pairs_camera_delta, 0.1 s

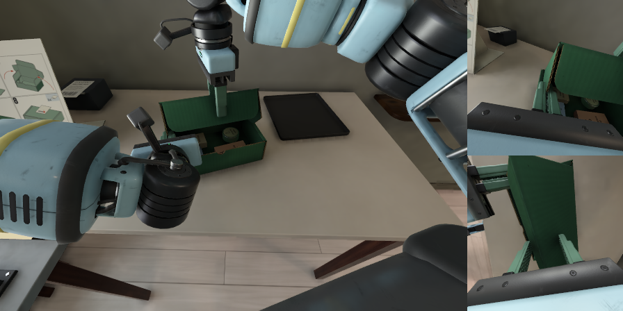R -37 -120 415, 0 67 74, -33 -70 63, 54. L -149 -44 416, -30 -44 85, 95 -21 23, 2. Base. Head -17 48. Camera 395, 0 -67 -74

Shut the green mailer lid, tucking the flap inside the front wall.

R: position x=+0 y=+1 z=+2 rotation rx=+0.4 ry=+0.0 rz=+0.1 grip=-1 | L: position x=+1 y=+0 z=-1 rotation rx=+0.5 ry=+0.7 rz=+0.0 grip=-2 | base forward=+0 left=+0 turn_left=+0.0 | head pan=+0.0 tilt=-0.1
